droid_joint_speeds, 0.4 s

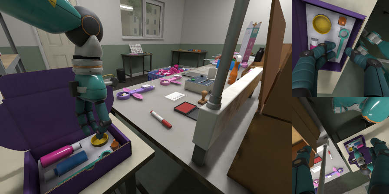R joints 21 141 25 124 -20 79 134, 231 -192 470, 2 19 -98, -1 98 19, 126, tips 0 -75 146, 12 74 147, -12 74 147. L joints 103 24 -104 72 -69 70 -83, 467 9 114, -11 8 -99, -83 -56 5, 20, tips 0 19 145, 12 -18 147, -12 -18 147. Torso joints 484. Base. Head -20 25. Camera 195 -33 322, 85 -31 -42, -34 -94 0

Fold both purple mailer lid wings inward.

[0.00, -0.02, -0.01, 0.00, -0.01, 0.01, -0.01, 0.00, 0.000, 0.000, 0.000, 0.000, 0.000, 0.000, 0.000, 0.000, 0.000, 0.00, -0.02, 0.00, -0.03, 0.00, 0.01, -0.01, 0.84, 0.000, 0.000, 0.000, 0.000, 0.000, 0.000, 0.000, 0.000, 0.000, 0.000, -0.114, 0.137, 0.227, 0.00, 0.00]
